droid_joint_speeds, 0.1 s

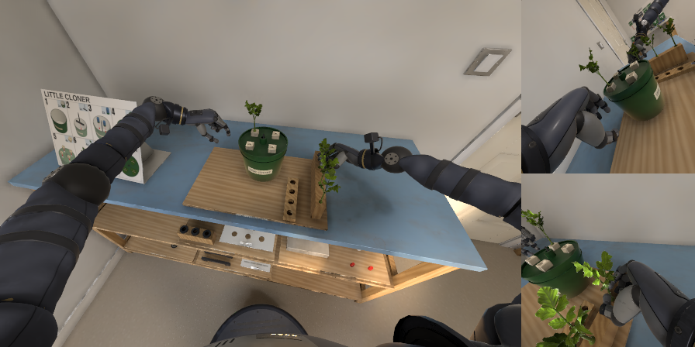R joints 62 70 -79 100 108 -21 29, 572 -246 107, 5 76 -64, 100 -7 0, 3, tips 18 34 107, 18 60 108, 6 43 74, -10 40 66, -21 39 59. L joints 75 21 -64 38 127 -70 -78, 696 93 149, 7 -45 -89, -15 88 -45, 22, tips 15 -21 124, 15 -73 125, 6 -43 74, -10 -40 66, -21 -39 59. Torso joints 702. Camera 129 -6 562, 67 -5 -74, -8 -100 0

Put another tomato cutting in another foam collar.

[-0.01, -0.01, 0.02, -0.03, 0.05, -0.02, -0.06, 1.00, 0.000, 0.000, 0.000, 0.005, -0.023, 0.001, 0.000, 0.000, 0.000, 0.000, 0.000, 0.000, 0.000, 0.000, 0.000, 0.00, 0.00, 0.00, 0.00, 0.00, 0.00, 0.00, 0.77, 0.000, 0.000, 0.000, 0.000, 0.000, 0.000, 0.000, 0.000, 0.000, 0.000, 0.000, 0.000, 0.000, 0.000, 0.000, 0.000]
